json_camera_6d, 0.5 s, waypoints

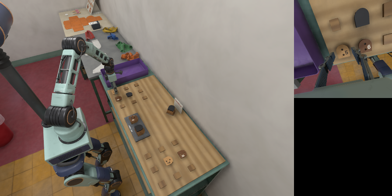R -278 -75 1372, 4 69 73, 44 64 -63, 67. Base. Camera 995, -3 -68 -73
{"arm": {"position": [-0.278, -0.075, 1.372], "rotation": [0.897, -0.344, 0.279, 0.441, 0.642, -0.627], "gripper": 0.067}, "base": [0.000, 0.000, 0.000]}

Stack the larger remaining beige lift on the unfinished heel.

{"arm": {"position": [-0.279, -0.067, 1.381], "rotation": [0.897, -0.345, 0.278, 0.441, 0.643, -0.626], "gripper": 0.067}, "base": [0.000, 0.000, 0.000]}
